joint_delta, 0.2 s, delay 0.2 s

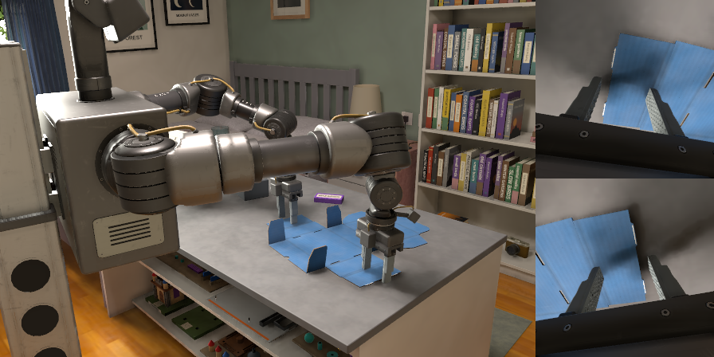R joints 94 19 -115 76 -65 11 -32, 600 -188 632, 0 6 -100, 1 -100 -6, 60. L joints 94 22 -116 78 -64 11 -32, 598 213 631, 0 -6 -100, 1 -100 6, 60. Torso joints 503. Base. Camera -112 -973 1209, 45 83 -31, 87 -49 -3

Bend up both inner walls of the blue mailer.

R489482502486504496506500 L490483503491503495509500 B500500500
